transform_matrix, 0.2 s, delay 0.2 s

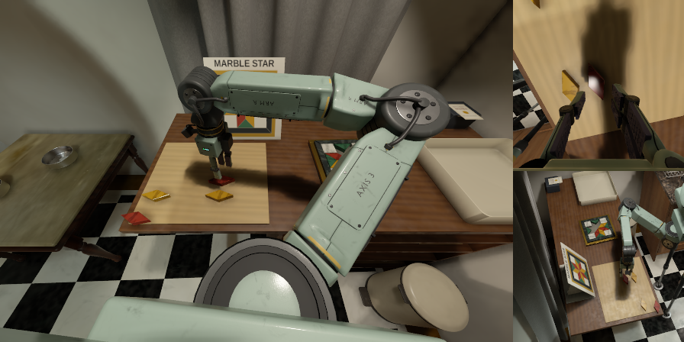R 557 151 887, 0 0 -100, 98 -18 0, 44. Base. Camera 231 8 1303, 61 6 -79, 10 -100 0
matrix: 0.182 0.983 0.003 0.557 0.983 -0.182 -0.004 0.151 -0.003 0.004 -1.000 0.887; gripper: 0.044
base: 0.000 0.000 0.000

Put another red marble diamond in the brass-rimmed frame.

matrix: 0.190 0.982 0.002 0.554 0.982 -0.190 -0.002 0.160 -0.001 0.002 -1.000 0.870
